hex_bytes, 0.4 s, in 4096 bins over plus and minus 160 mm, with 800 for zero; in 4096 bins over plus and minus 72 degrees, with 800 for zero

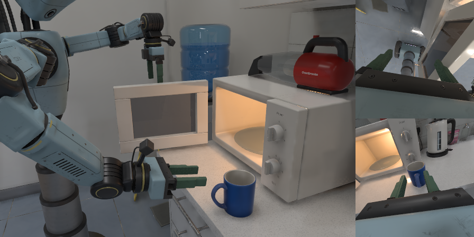R 35 336 563, 95 16 27, 27 0 -96, 45. L -96 188 1066, 0 100 0, 38 0 -92, 110. Camera 458, -1 32 95, 100 3 0

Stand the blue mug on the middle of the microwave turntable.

63B7F69767F280280496B800801800800800800000
